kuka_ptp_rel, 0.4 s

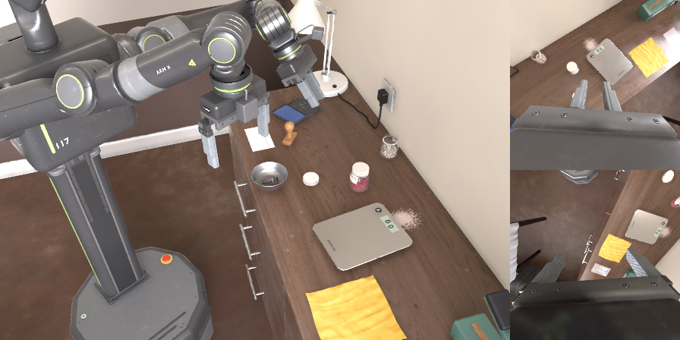R joints 115 -12 11 26 -115 38, 597 118 476, 0 0 -100, 0 100 0, 110. L joints 20 87 123 72 -89 -122, 475 460 350, 50 17 -85, 37 -93 3, 27. Torso joints 747. Camera 1159 -299 1038, -58 46 -67, 67 74 -7

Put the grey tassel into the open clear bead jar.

R: PTP_REL {A1 0.23, A2 0.03, A3 -0.44, A4 0.06, A5 0.21, A6 -0.12}
L: PTP_REL {A1 -9.69, A2 -16.53, A3 6.38, A4 -21.94, A5 -6.50, A6 5.41}
